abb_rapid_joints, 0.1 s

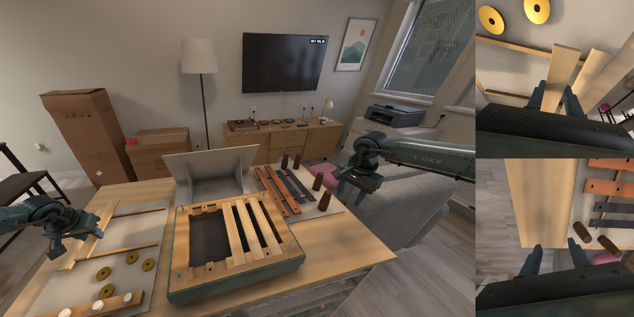R joints 107 55 -116 87 -88 77 -90, 522 -377 190, 8 -12 -99, 87 50 1, 50. L joints 94 81 -120 95 -102 50 -148, 443 501 74, 29 7 -96, -22 97 0, 35. Torso joints 413. Base. Camera 119 1 584, 86 1 -52, 1 -100 0
T_ROB_R: MoveAbsJ [106.7,55.3,-116.4,86.7,-88.3,77.3,-90.1], vmax, fine, tool0;
T_ROB_R: g_MoveTo 49.8;
T_ROB_L: MoveAbsJ [94.3,81.0,-119.8,94.6,-101.6,49.5,-147.6], vmax, fine, tool0;
T_ROB_L: g_MoveTo 34.8;
Set_torso [412.5];
Set_base [0.0,0.0,0.0];

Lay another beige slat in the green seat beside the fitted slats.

T_ROB_R: MoveAbsJ [106.7,55.3,-116.4,86.6,-88.3,77.3,-90.1], vmax, fine, tool0;
T_ROB_L: MoveAbsJ [97.0,82.0,-117.0,103.6,-105.7,56.8,-139.6], vmax, fine, tool0;
T_ROB_L: g_MoveTo 0.2;
Set_base [0.0,-0.1,0.0];
